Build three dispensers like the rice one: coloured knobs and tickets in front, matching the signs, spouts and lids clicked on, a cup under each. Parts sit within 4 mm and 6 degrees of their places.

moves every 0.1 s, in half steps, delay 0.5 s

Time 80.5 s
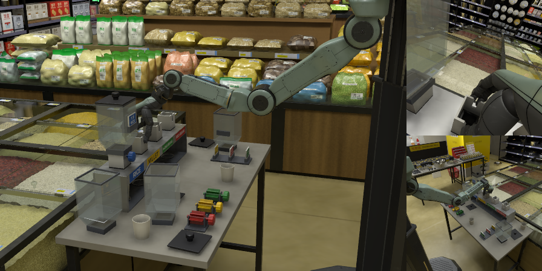C518 R437649697491595469405501530050t520520649i531589650m509589650r486552568e553610686

Rt499500500m500501500
Rt500498500i500503500m500503500
Rt500494500i500508500m500508500r500498503
Rt500491500i499510500m500510500r500497507
Rt500493500i499509500m500509500r500497508
Rt500498500r500499507
Ri500502500m499502500r500499505
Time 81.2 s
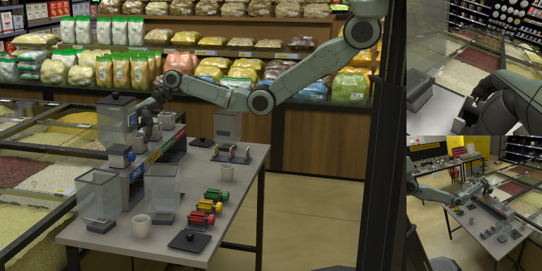C518 R437649697491595469405501530055t520517649i531591650m509591650r486552568e553610686

R500494500
R500470500
R500444500
R500432500
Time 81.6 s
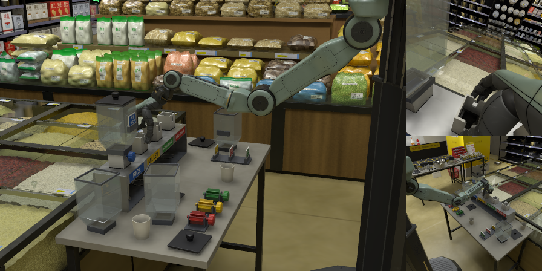C518 R437649697491595469405501530073t520509649i531601650m509601650r486549574e554610686

R502438500
R500462498
Rr500500501
R500500500
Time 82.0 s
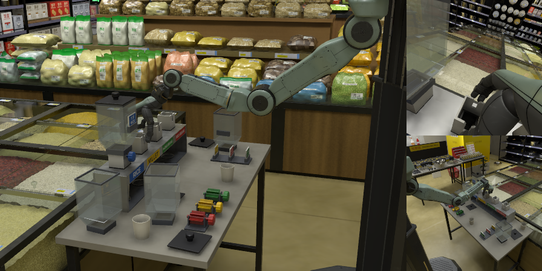C518 R437647697491595469405501530074t520510649i531603650m508603650r486548579e553610686

hold
hold
Rt500498501i499503501m500494498
Rt500491501i496511501m499475488
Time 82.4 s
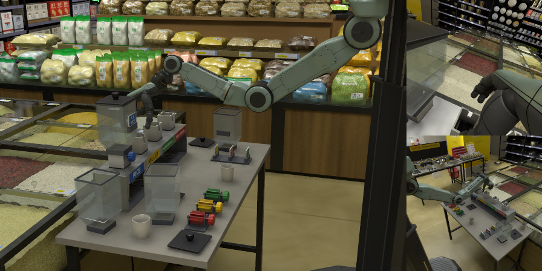C518 R437634697491595469405500530074t520510649i531603650m508603650r486548579e551607687

Rt500483500i493517500m499459467
Rt500482498i492517498m500461451
Rt500487498i493510498m501477461
Rm501492480
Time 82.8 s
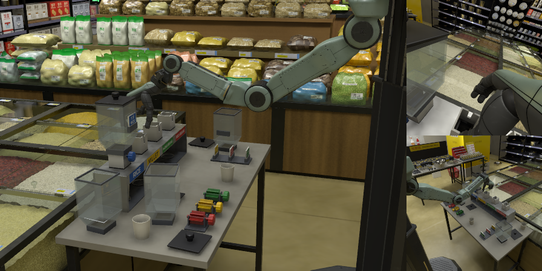C518 R437634697491595469405501530074t520509649i531603650m508603650r486548580e551607687

Rm501497492
Rm500500494
Rm500500495
hold
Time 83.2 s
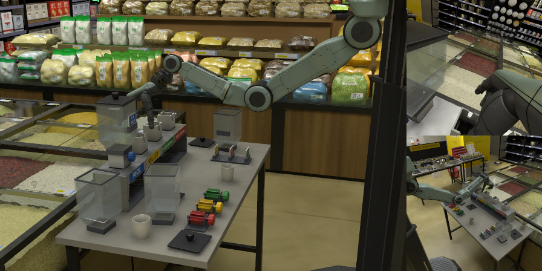C518 R437634697491595469405501530079t519491648i522623649m507556606r486548580e551607687

Rm500500499
hold
R502500498500498500500t500506501i500492502
R520498484502492500500t500510501i500488502
